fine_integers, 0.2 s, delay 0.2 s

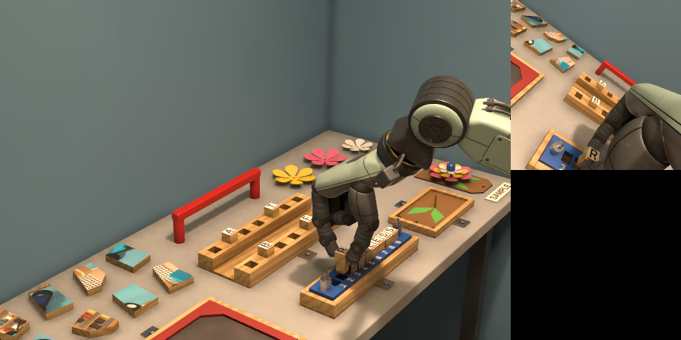R 473 228 73, 0 0 -100, 99 17 0, 5, tips 19 39 148, 22 71 150, 8 54 76, -13 52 67. Camera -258 982 670, 71 -57 -41, -63 -77 0
47255,22783,7336,20274,23973,-60,462,1939,3909,14807,2190,7113,14996,845,5450,7571,-1344,5204,6720

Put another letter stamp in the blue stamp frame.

47345,22768,5947,20510,23769,-57,0,2032,4834,14549,2327,6122,14696,843,5366,7628,-1343,5214,6722
